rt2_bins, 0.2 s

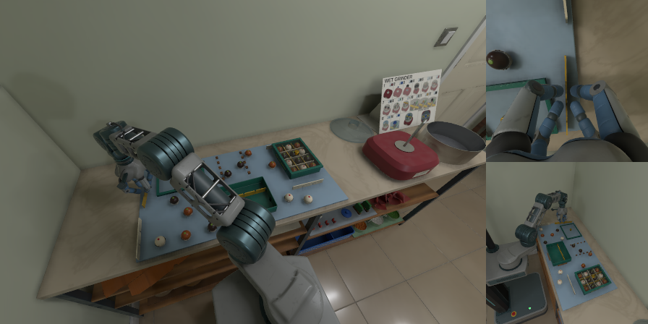R 586 400 57, 0 0 -100, 79 61 0, 25, tips 0 -22 157, 22 0 158, 0 22 157, -22 0 158. Base. Camera 17 140 705, 66 -20 -73, -29 -96 0

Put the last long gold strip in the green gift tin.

0 128 127 119 128 128 131 215 128 128 128 128 128 128 128 128 128 128 128 128 128 128 128
